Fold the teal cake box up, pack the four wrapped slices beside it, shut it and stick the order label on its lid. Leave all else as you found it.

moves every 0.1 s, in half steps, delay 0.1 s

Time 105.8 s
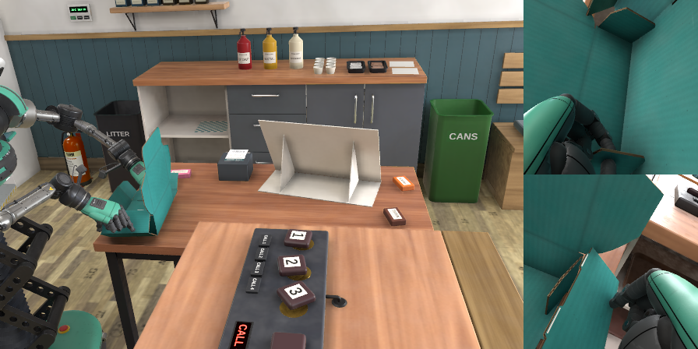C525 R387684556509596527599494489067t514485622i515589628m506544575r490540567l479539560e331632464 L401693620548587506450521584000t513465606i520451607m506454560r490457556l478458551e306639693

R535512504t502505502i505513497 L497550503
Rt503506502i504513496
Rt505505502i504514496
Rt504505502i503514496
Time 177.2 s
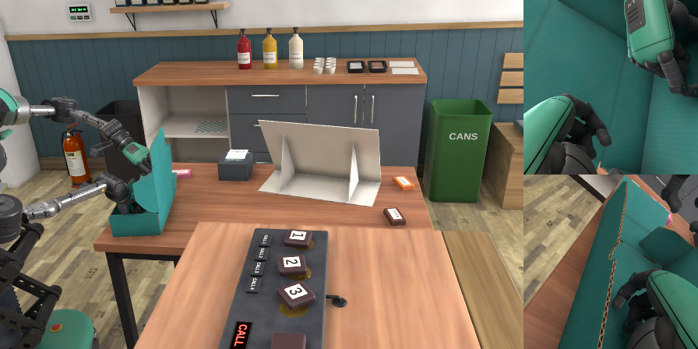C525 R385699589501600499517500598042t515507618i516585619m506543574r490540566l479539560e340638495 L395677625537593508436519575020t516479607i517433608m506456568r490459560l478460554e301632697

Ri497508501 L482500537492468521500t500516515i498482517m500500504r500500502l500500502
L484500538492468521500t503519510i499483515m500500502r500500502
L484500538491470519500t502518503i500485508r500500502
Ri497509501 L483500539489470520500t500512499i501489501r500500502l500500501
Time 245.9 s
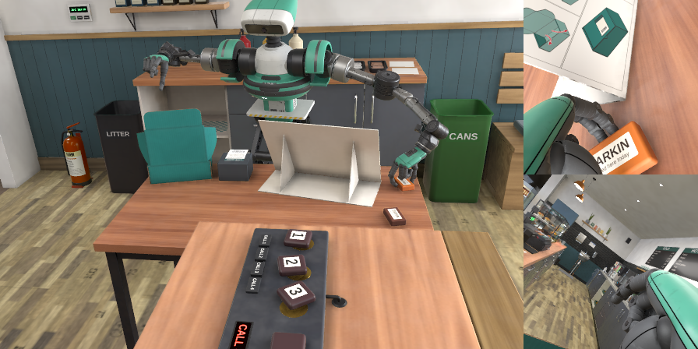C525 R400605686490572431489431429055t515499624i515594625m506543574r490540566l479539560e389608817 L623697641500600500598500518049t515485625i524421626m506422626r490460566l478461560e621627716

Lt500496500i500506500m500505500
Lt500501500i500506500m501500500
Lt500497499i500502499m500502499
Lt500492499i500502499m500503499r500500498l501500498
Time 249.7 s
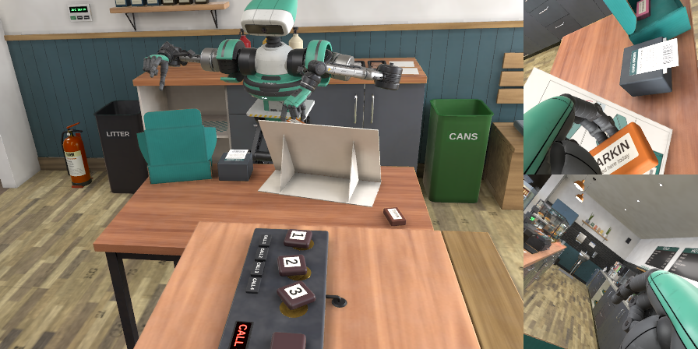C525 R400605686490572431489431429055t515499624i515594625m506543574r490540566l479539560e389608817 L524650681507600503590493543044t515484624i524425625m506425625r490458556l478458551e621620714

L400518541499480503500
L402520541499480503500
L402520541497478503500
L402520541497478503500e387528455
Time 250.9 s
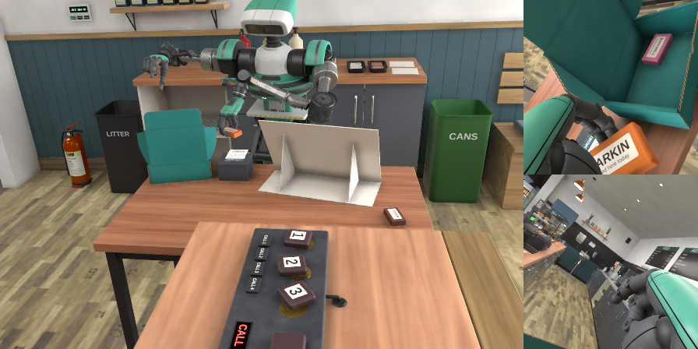C525 R400605686490572431489431429055t515499624i515594625m506543574r490540566l479539560e389608817 L459664704501600501562498579044t515484624i524425625m506425625r490458556l478458551e550639691

L395522511499482503500e402482532
L397522497499484503500e412454525
L405524471499488503500e431436516
L417522448501492502500e447444518
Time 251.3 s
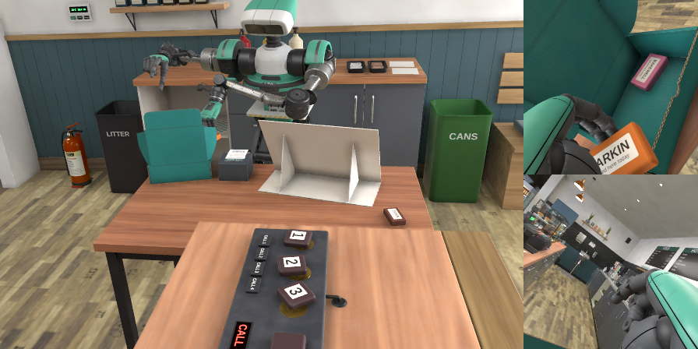C525 R400605686490572431489431429055t515499624i515594625m506543574r490540566l479539560e389608817 L437669706501600500550499586044t515484624i524425625m506425625r490458556l478458551e528634697

L435518440e463470519
L453514447
L476508467
hold
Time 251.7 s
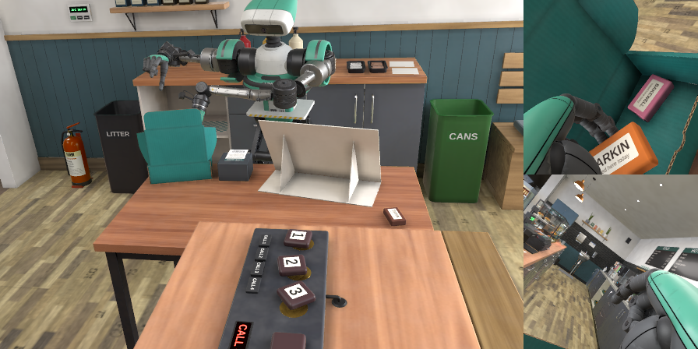C525 R400605686490572431489431429055t515499624i515594625m506543574r490540566l479539560e389608817 L422673695501600500547499588044t515484624i524425625m506425625r490458556l478458551e518627702

hold
hold
hold
L502526490
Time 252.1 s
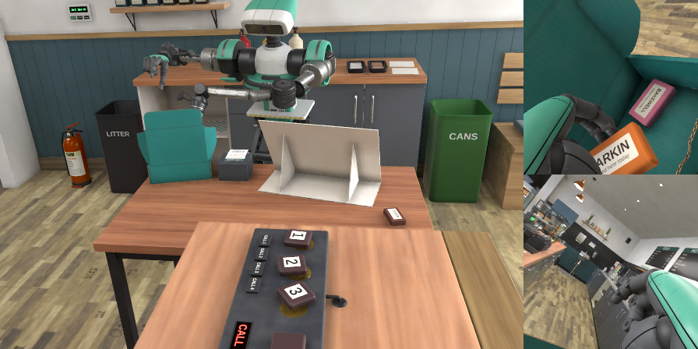C525 R400605686490572431489431429055t515499624i515594625m506543574r490540566l479539560e389608817 L421673694500600500547500588044t515484624i524425625m506425625r490458556l478458551e518627702

L503554483
L505572478
L503576479498500501500
L503566488
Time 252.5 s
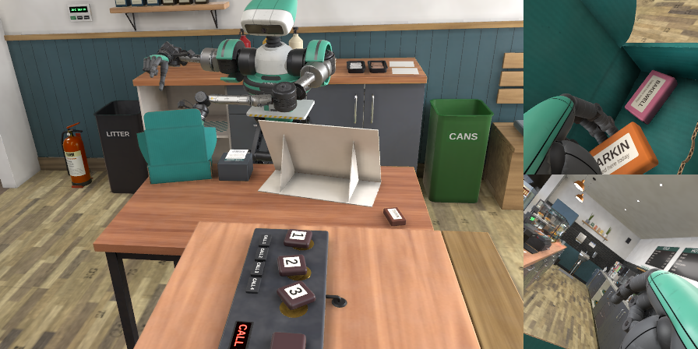C525 R400605686490572431489431429055t515499624i515594625m506543574r490540566l479539560e389608817 L422683691500600501547499588044t515484624i524425625m506425625r490458556l478458551e519631702

L503550497e498514505
L502536499
L500526500
L500516500
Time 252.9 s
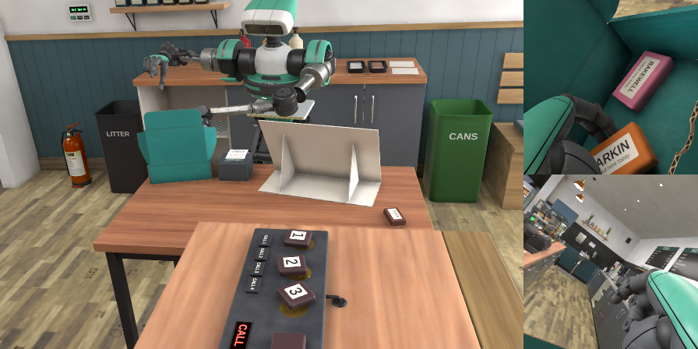C525 R400605686490572431489431429055t515499624i515594625m506543574r490540566l479539560e389608817 L422695689500600500547500588044t515484624i524425625m506425625r490458556l478458551e519635704

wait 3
Lt500494500i500503500m500503500
Lt500501500i500500501m500501500
Li500499500m500499500
Lt500501500i500498500m500498500
Lt500502500i500498500m500497500
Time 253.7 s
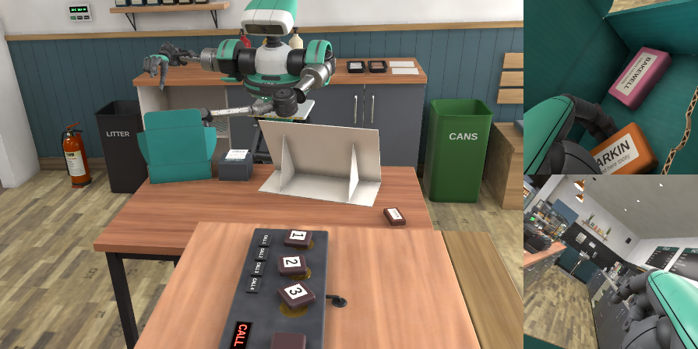C525 R400605686490572431489431429055t515499624i515594625m506543574r490540566l479539560e389608817 L422697689500600500547500588046t515486624i524425626m506425625r490458556l478458551e519636704

Lt500503500i500497500m500497500
Lt500508500i500491500m500491500r500500503l500502503
Lt500512500i500486500m500486500r500501504l500501503
Lt500512500i500485500m500485500r500502508l501502506
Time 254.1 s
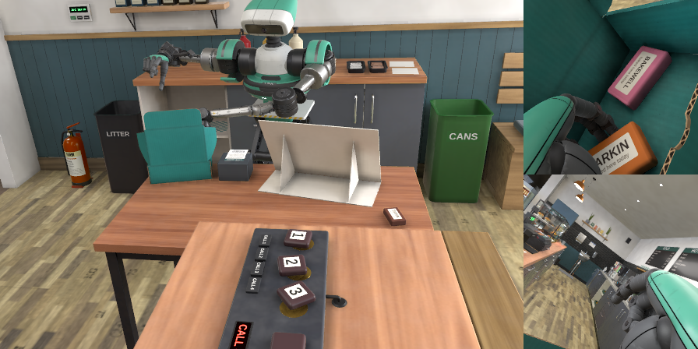C525 R400605686490572431489431429055t515499624i515594625m506543574r490540566l479539560e389608817 L422697689500600500547500588053t515489624i524421626m506421625r490458556l478458551e519636704

Lr500501506l501500504
Ll500500503
Lt500501500r500500502l500500502
Lr500500502
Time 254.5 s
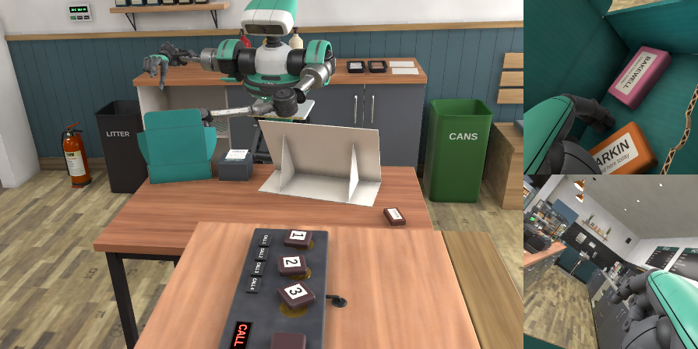C525 R400605686490572431489431429055t515499624i515594625m506543574r490540566l479539560e389608817 L422697689500600500547500588080t515501624i524406626m506406625r490460564l478460557e519636704

hold
L501484502l501500501
L500456504
L499428507l500501501
L500408509l500501501
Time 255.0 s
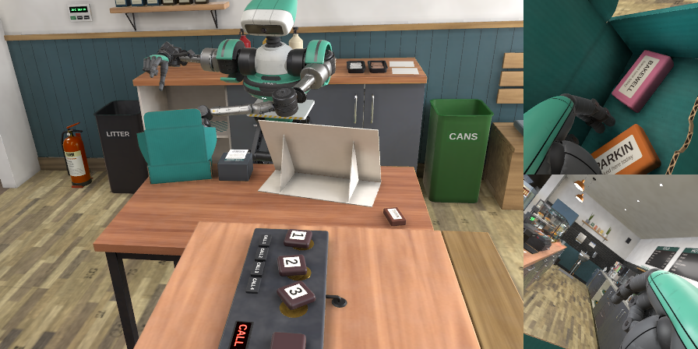C525 R400605686490572431489431429055t515499624i515594625m506543574r490540566l479539560e389608817 L422693689500600500547500588080t515501624i524406626m506406625r490460566l479460559e520635703

L499410516e495460489
L497430528e492466497
L502452539e493480499
L513464547e500484496
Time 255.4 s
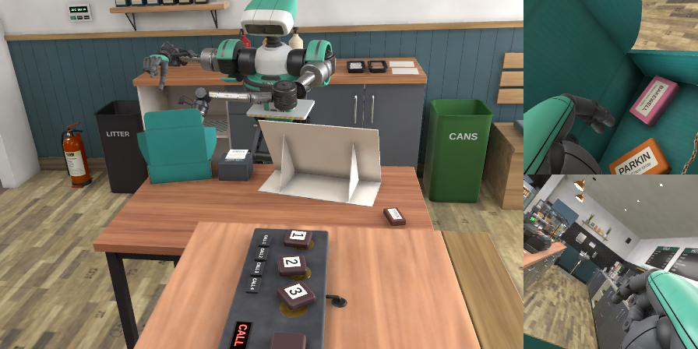C525 R400605686490572431489431429055t515499624i515594625m506543574r490540566l479539560e389608817 L422676692500600500547500588080t515501624i524406626m506406625r490460566l478461560e519628701

L536472554e516476482
L562478559502500499500e535478471
L575482549504502498500e543492469
L566482529503504497500e542488472
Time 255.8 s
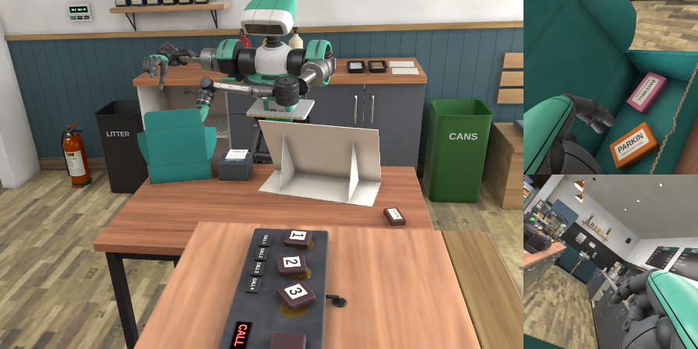C525 R400605686490572431489431429055t515499624i515594625m506543574r490540566l479539560e389608817 L429669704500600500547500588080t515501624i524406626m506406625r490460566l478461560e523623698

L557478514505506496500e541468470
L556474503506508495500e546468470
L556472496506508495500e550482475
L551474492505508496500e547488478
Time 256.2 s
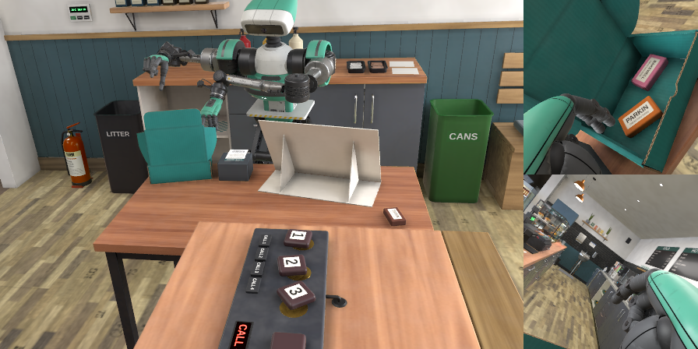C525 R400606686490572431489431429055t515499624i515594625m506543574r490540566l479539560e389608817 L442665708501600503551497586080t515501624i524406626m506406625r490460566l478461560e532619692

L550474490504508498500
L555472486504510498500
L556466483503510497500
L552470483503510497500
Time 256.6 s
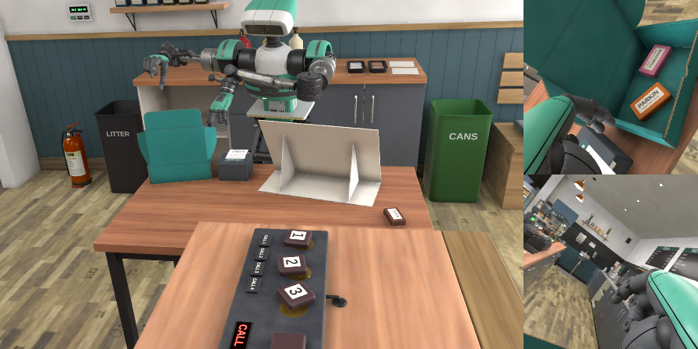C525 R400605686490572431489431429055t515499624i515594625m506543574r490540566l479539560e389608817 L454659707503600505556494582080t515501624i524406626m506406625r490460566l478461560e544617687

L548472480503508497500
L549470477503510497500
L559464471504512498500e572484493
L574456460502514499500
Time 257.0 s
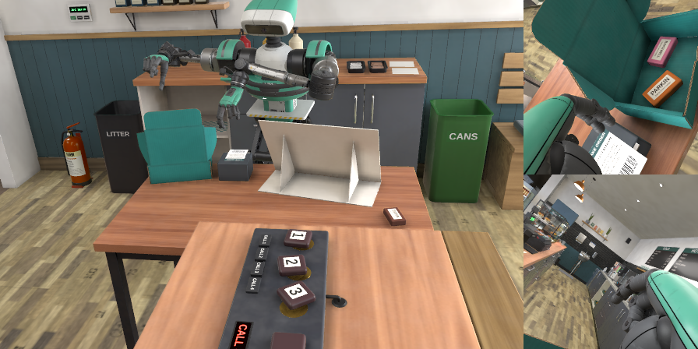C525 R400605686490572431489431429055t515499624i515594625m506543574r490540566l479539560e389608817 L465652703506600507562491578080t515501624i524406626m506406625r490460566l478461560e556615685

L583450451501516497500
L583448446501518497500
L580446444502518499500
L576448441500516500500
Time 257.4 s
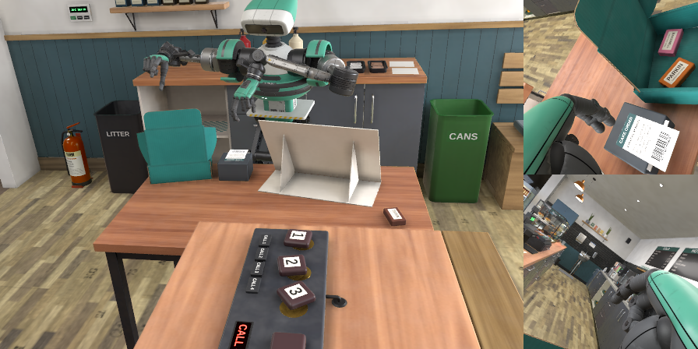C525 R400605686490572431489431429055t515499624i515594625m506543574r490540566l479539560e389608817 L481642693507600507570490570080t515501624i524406626m506406625r490460566l478461560e576612686

L575450439500516500500
L574450435500518500500
L569454440500516500500
L558462449500514500500
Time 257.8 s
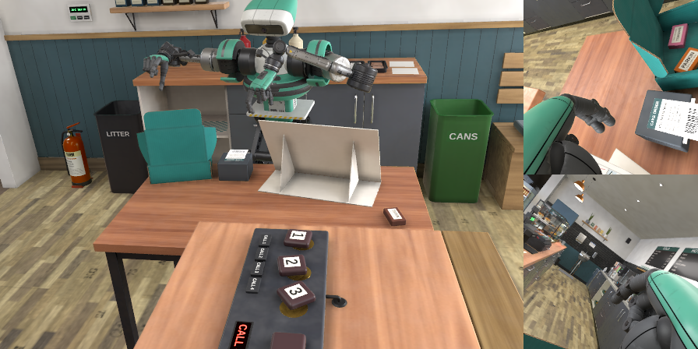C525 R400605686490572431489431429055t515499624i515594625m506543574r490540566l479539560e389608817 L498631680507600506579490561080t515501624i524406626m506406625r490460566l478461560e593611691

L537474465
L515488484499504498500
hold
hold
